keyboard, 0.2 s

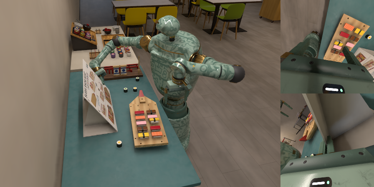R -283 863 1371, 40 34 -85, -85 49 -20, 3. L 208 693 939, 0 100 1, -97 0 -25, 110. Base. Camera 1713, 1 57 82, 100 -1 0

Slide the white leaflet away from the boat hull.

R> a15 r1 w29 x3
